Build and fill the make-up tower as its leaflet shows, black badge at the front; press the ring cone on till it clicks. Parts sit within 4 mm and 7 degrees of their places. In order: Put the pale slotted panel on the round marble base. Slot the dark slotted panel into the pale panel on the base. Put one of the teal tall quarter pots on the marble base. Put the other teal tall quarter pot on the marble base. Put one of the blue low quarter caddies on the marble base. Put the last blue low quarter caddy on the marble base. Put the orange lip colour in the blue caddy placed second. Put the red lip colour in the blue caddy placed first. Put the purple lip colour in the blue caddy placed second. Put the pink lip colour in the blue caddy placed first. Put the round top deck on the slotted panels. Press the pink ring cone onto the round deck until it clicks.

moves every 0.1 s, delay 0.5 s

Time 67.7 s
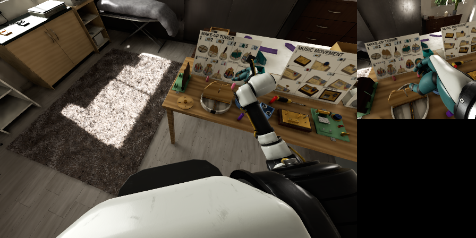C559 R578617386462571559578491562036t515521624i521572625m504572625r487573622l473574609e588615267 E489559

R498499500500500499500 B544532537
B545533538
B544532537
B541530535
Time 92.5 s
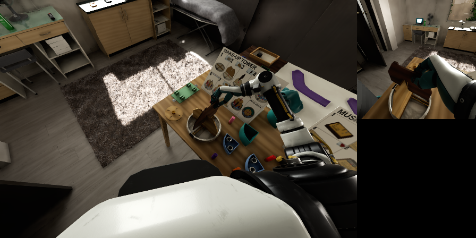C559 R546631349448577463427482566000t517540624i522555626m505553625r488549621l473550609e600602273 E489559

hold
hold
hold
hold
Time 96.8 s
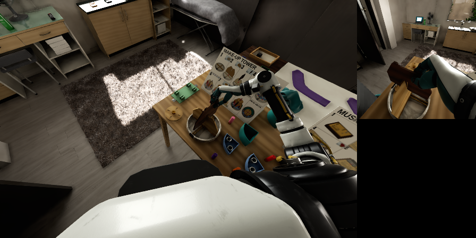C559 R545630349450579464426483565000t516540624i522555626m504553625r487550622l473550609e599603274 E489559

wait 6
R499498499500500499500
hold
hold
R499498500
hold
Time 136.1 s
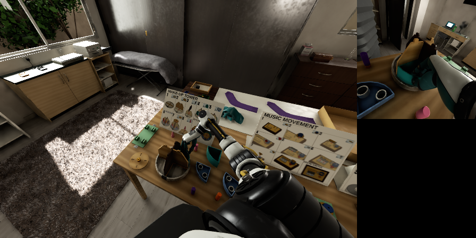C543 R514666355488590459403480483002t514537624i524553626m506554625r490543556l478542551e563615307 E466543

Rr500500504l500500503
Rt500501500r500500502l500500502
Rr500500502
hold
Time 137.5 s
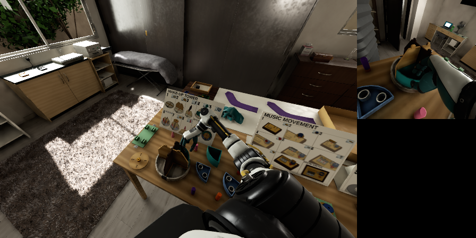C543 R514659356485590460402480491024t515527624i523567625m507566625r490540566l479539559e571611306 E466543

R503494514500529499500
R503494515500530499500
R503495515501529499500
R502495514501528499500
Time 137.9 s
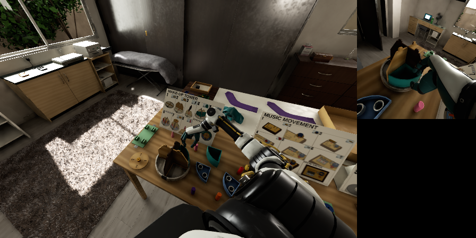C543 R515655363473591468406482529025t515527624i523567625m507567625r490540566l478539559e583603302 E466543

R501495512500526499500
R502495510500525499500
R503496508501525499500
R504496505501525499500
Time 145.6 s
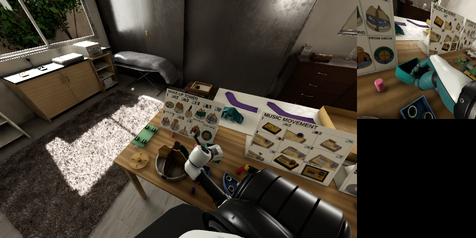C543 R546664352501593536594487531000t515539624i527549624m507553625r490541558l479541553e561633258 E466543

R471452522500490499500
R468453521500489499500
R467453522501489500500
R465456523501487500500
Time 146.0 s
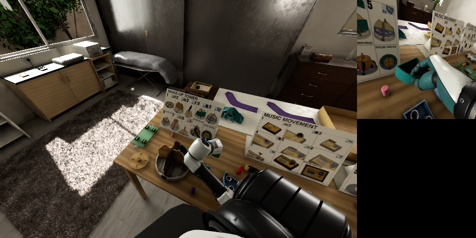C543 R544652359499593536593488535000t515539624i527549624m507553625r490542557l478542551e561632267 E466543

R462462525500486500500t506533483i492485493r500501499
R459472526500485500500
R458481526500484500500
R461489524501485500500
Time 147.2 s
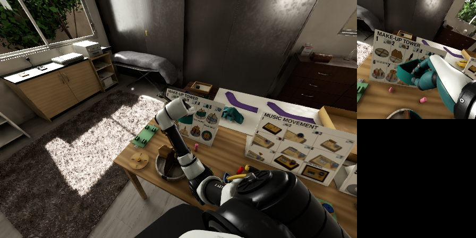C543 R503620387481593531562487577000t516539623i525551625m507553625r490543556l478542551e522628295 E466543

hold
hold
hold
hold
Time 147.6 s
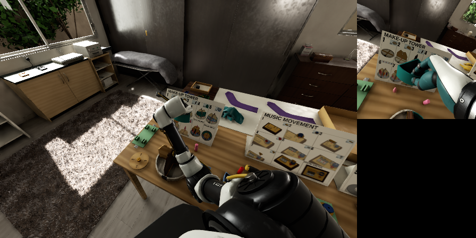C543 R501620388480593530560488579000t516539623i525551625m507553625r490543556l478542551e521628296 E466543

R501497498t507532483i494483491
hold
R501498498
hold
R500498498
hold
B502502499
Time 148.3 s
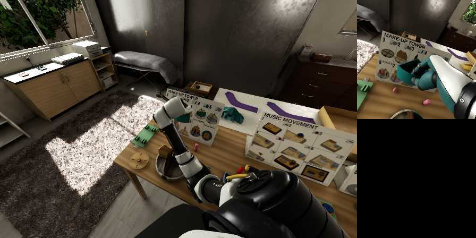C543 R501620388480593530560487579000t516539623i525551625m507553625r490543556l478542551e521628296 E466543

B505505497
B508509494
B511513492
B515517490
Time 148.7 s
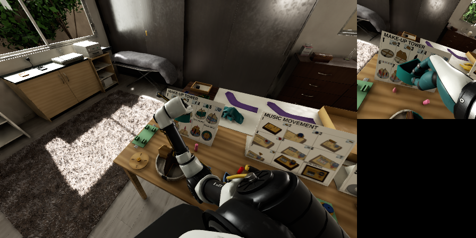C543 R501620388480593530560487579000t516539623i525551625m507553625r490543556l478542551e521628295 E466543

B518520488
B521523486
B524527484
B527530482
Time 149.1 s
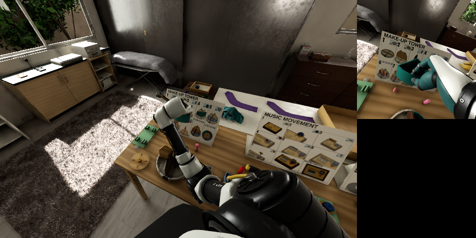C543 R501620388480593530560487579000t516539623i525551625m507553625r490543556l478542551e521628295 E466543

B530533480
B533536478
B535539477
B537541476
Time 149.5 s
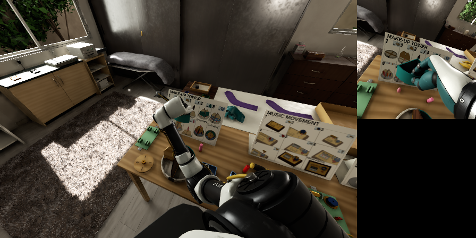C543 R501620388480593530560487579000t516539623i525551625m507553625r490543556l478542551e520628295 E466543

B539543474
B542545472
B544547471
B545549470
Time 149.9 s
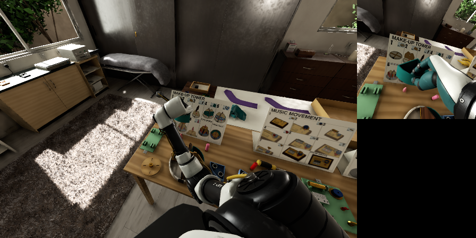C543 R501620388480593530560487579000t516539623i525551625m507553625r490543556l478542551e520628295 E466543

B547551468
Rt507532483i494482491 B549552468
B550554467
B550554467
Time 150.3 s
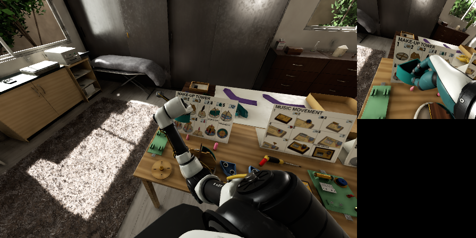C543 R501620388480593530560487579000t516539623i525551625m507553625r490543556l478542551e521628296 E466543

Ri496482491 B550554467
B552556466
B552556465
B552556465
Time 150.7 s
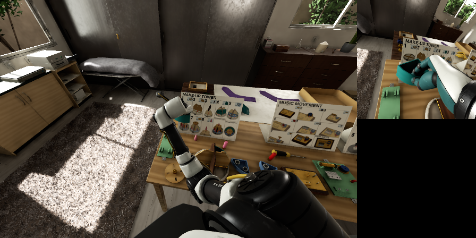C543 R501620388480593530560487579000t516539623i523552625m507552625r490543556l478542551e521628296 E466543

Ri494481490 B552556466
B551555467
B552556466
B550554467
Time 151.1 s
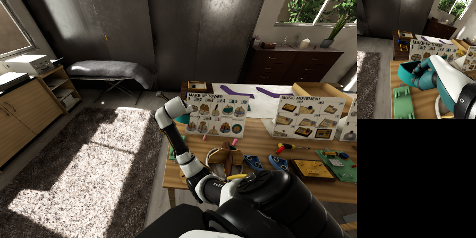C543 R501620388480593530560487579000t517539623i525552625m507551625r490543556l478542551e521628296 E466543

B549553469
B548552469
B546550470
R508507505 B542546471
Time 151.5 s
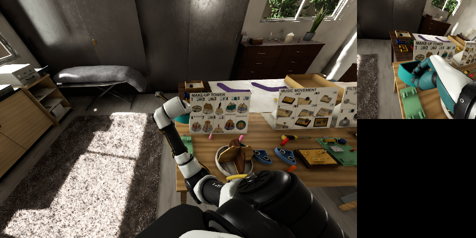C543 R493620387478593530561489579000t517539623i524552625m507551625r490543556l478542551e500628293 E466543

Rt505532483 B540543472
B538540474
B537539476
B535538477
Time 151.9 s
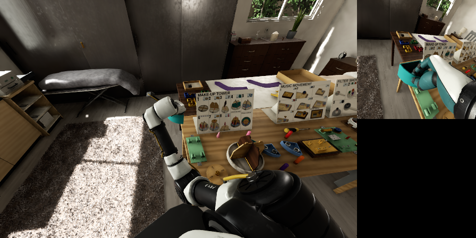C543 R491619387481593530560487579000t517539623i524552625m507551625r490543556l478542551e503627293 E466543

B533536478
R504504498 B533537475
B529534479
R509489476 B523528485
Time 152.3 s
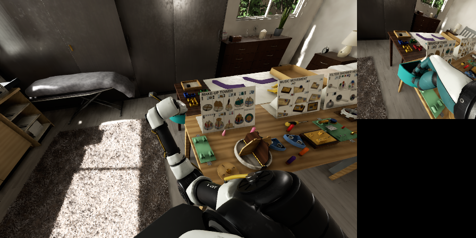C543 R490619386480593530560487579000t517539623i524552625m507551625r490543556l478542551e503627292 E466543

R507493486 B518524491
B517523494
R498510517t504532483m498485490 B516519495
B513513493
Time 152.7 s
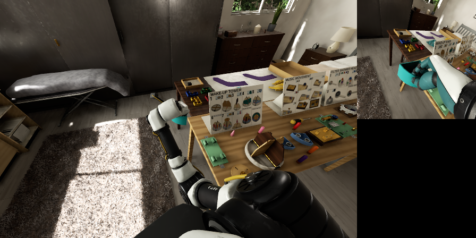C545 R499621377481594530561487578000t517539623i524552625m507551625r490543556l478542551e516630279 E466543

R504508513 B509506493
B504501495
hold
R503496493
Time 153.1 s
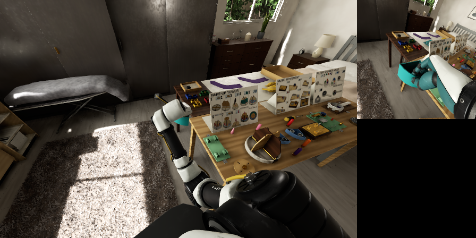C543 R500620388480593531560486579000t516539623i524552625m507551625r490543556l478542551e520631297 E466543

hold
hold
hold
hold
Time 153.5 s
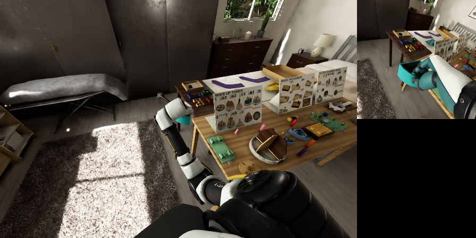C543 R502622387480593530560488579000t516539623i524552625m506551625r490543556l478542551e524631293 E466543

hold
hold
hold
hold
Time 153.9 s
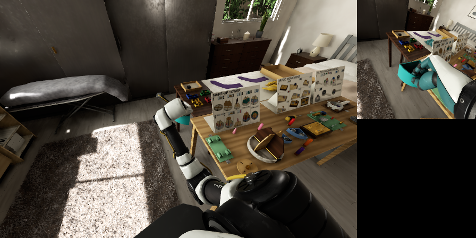C543 R501622388480593530560487579000t516539623i524552625m506551625r490543556l478542551e522630295 E466543

R513500502500505500500t503532484
R528500507500510500500
R542500511500515500500
R550500513499519500500
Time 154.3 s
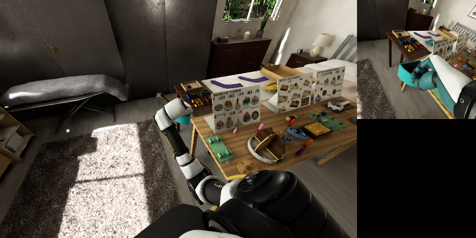C543 R501622388480593530560487579000t516539623i524552625m506551625r490543556l478542551e522631295 E466543

R556500515499521500500
R557499516499521499500
R558500515499522499500
R558500514499522500500
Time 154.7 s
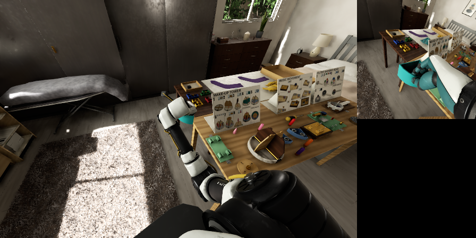C543 R515622391485593533572488568000t515539624i524551625m506551625r490543556l478542551e530629298 E466543

R559503513500523500500
R559506510500523499500
R558512505499522499500
R558516499499523500500
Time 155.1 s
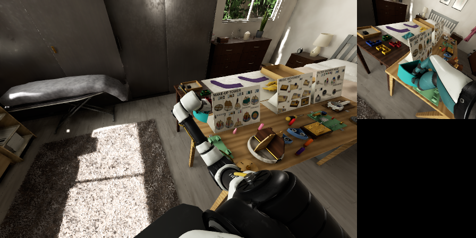C543 R536622397494594534588489546000t515539624i524551625m506551625r490543556l478542551e546623306 E466543

R556522494499522500500
R554527490499522500500
R550531485499521500500
R549533482500521500500
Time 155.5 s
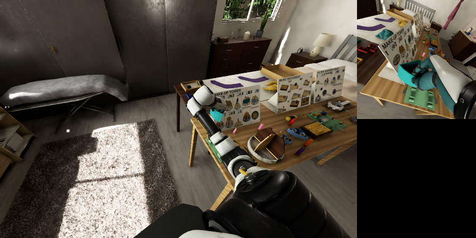C543 R561625402505594533598489515000t515539624i524551625m506551625r490543556l478542551e559615311 E466543

R547533482500520500500
R547533482499520500500
R543532483499519500500
R541529484499518500500
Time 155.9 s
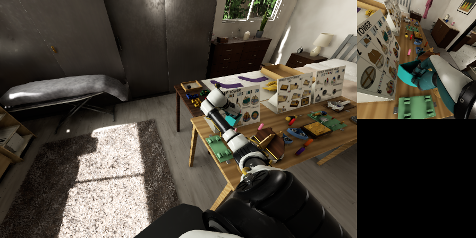C543 R584636398514595528598490484000t515539624i524551625m506552625r490543556l478542551e568611310 E466543

R536525486500515500500
R530522488500513500500
R524518490500511500500
R518514492500508500500
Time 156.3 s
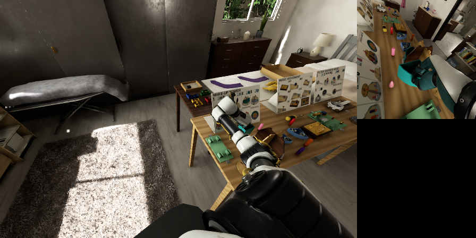C543 R606651390522595522588490454000t515539624i524551625m506552625r490543556l478542551e572609310 E466543

R510507495500504500500
hold
hold
R499500499500500499500
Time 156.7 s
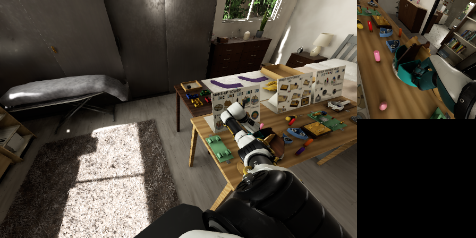C543 R618660386524595517579491439000t515539624i524551625m506552625r490543556l478542551e568607314 E466543

hold
hold
hold
hold
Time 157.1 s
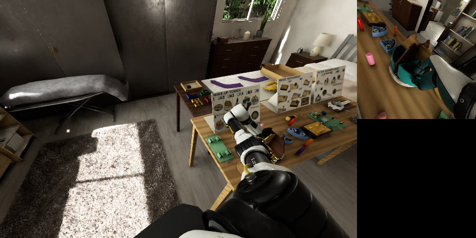C543 R621661385525595516577491437000t515539624i524551625m506552625r490543556l478542551e567606315 E466543

hold
R498501499
hold
R499501499
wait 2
R499500499500498499500
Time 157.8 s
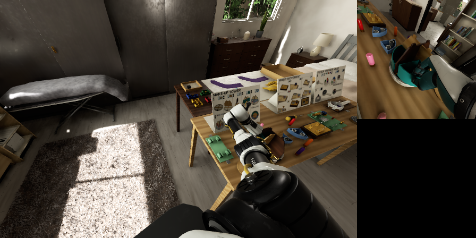C543 R621662385525595516577491436000t515539624i524551625m506552625r490543556l478542551e567606315 E466543

R500499499500496498500
R500499499500494496500
R500499498500493496500
R500500498500493496500
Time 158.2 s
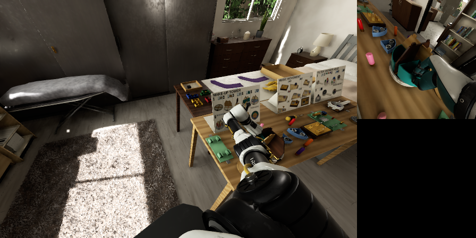C543 R621662385525595516577490437000t515539624i524551625m506552625r490543556l478542551e566606316 E466543

R501500499500493496500
R502503499500494496500
R503505498500495497500
R503508497
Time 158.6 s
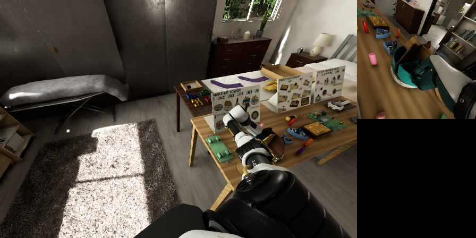C543 R621662384528594519581486444000t515539624i524551625m506552625r490543556l478542551e569608312 E466543

R504509497500499499500
R502506498
hold
R499500499
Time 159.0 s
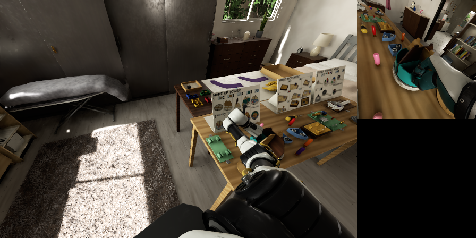C543 R622663384531593521585483450000t515539624i524551625m506552625r490543556l478542551e572610308 E466543

hold
hold
hold
hold
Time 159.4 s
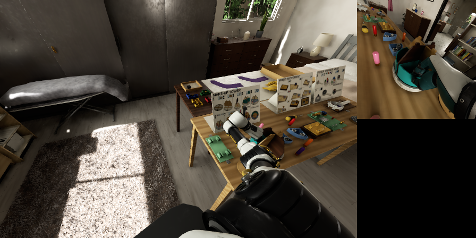C543 R623665384532593521585482451000t515539624i524551625m506552625r490543556l478542551e572611308 E466543

hold
hold
R500500500
hold
R499500500
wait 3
R499502499t503532483m498485491
R499504499500500499500
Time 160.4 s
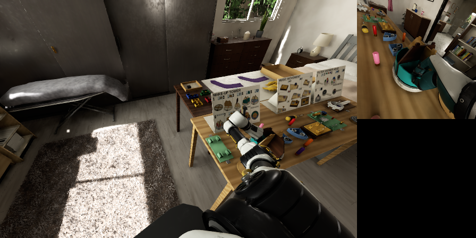C543 R623665384532593521585482451000t515539624i524551625m506552625r490543556l478542551e571611308 E466543

R499504499
R499503499i495481490m497487492
R500503500
R500504499
R500504499
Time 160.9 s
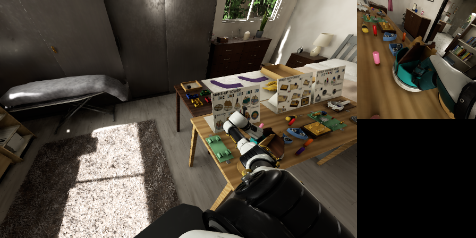C543 R623666384532592521585482451000t515539623i524551625m508552625r490543556l478542551e571611308 E466543

R500504499
R500503499
R499503499
R500504499
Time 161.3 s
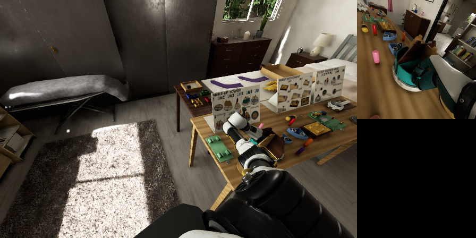C543 R624667384532592521585481450000t515539623i523551625m509552625r490543556l478542551e570611309 E466543

R500504499
R499503500
R499504500
R499500500
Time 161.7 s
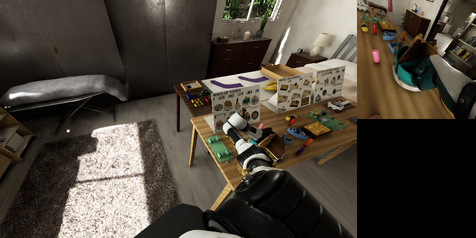C543 R624668384532592521585481450000t515539623i523551625m509552625r490543556l478542551e569612309 E466543

hold
hold
hold
hold
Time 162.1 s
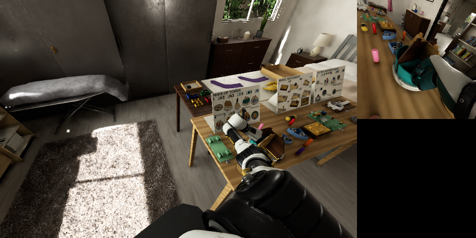C543 R624669384533592521585481450000t515539623i523551625m509552625r490543556l478542551e568612310 E466543

hold
R499501499t504531484i496482490m496486492
Rt503524489i497486493m497489494
Rt501509497i499495498m499496498
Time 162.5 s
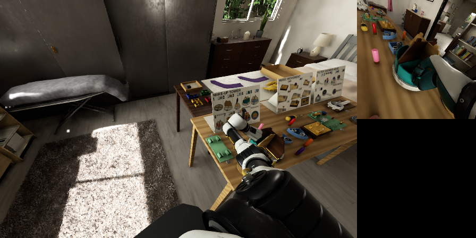C543 R624669384532592521585481450000t515539623i523551625m509552625r490543556l478542551e568612309 E466543

Rt500499500i500501500m501501500
Rt499497500i498503500m500503500
Rt499495500i499505500m500505500
R499501500t499492500i500511500m500510499r500498504l500498504
R499501500t499494500m499509500r500499504l500499503
Rt500498500i500505500m498505500r500498507l501498506
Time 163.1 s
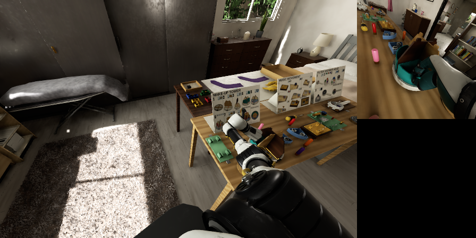C543 R624669384532592521585481450000t516538624i525552625m509552625r490543556l478542551e568612309 E466543

hold
Rr500500504l500500503
Rr500500502l500500502
Rr500500502l500500502
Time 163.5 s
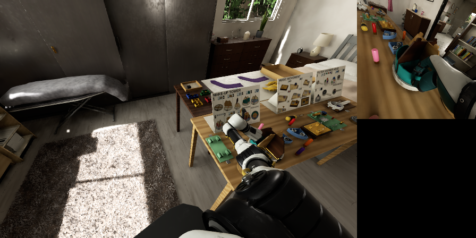C543 R624669384532592521585481451013t515532624i524560625m509560624r490542558l478541553e568612309 E466543

hold
R500498500r500500502
R499489500m499500500
R498480501
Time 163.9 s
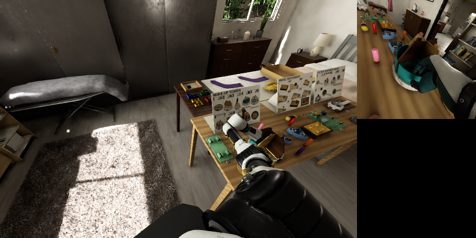C543 R624669384532592521585481451016t515531624i524562625m507563625r490541564l478540558e568612309 E466543

R494475506500497500500
R489473514500493500500
R481475524500488500500
R475475533500484500500
R471476538500482500500
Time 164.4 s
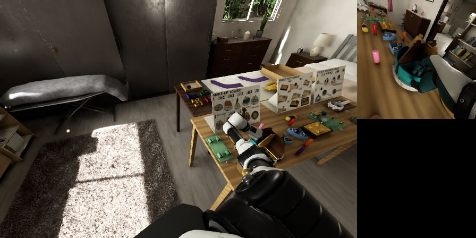C543 R623664384532592521585481451016t515531624i524562625m506563625r490541566l478540559e571611308 E466543

R470475540500481500500
R471476539500481500500
R473478535501483500500
R477481529501485500500
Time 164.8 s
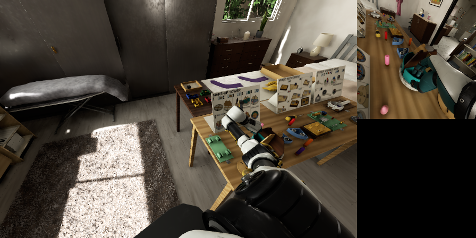C543 R616654394529592526592482465016t515531624i524562625m506563625r490541566l478540559e572609309 E466543

R481483525501487500500
R484486521500489500500
R487490516500492500500
R492494509
